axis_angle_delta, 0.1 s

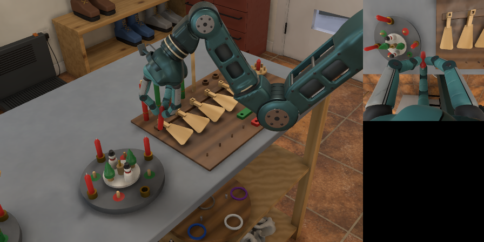R 384 368 164, 11 12 -99, -33 -93 -15, 8, tips 0 -13 152, 10 6 152, -10 6 152. Base. Camera -298 685 690, 70 -38 -60, -51 -86 -5

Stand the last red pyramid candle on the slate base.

position: -3.3 3.8 -1.8; rotation: -0.29 0.32 0.90 5.0; gripper: 1.1; thumb: 0.0 2.0 -1.2; index: -2.5 -1.4 -1.9; middle: 2.5 -1.4 -1.8
base: 0.0 0.0 0.0
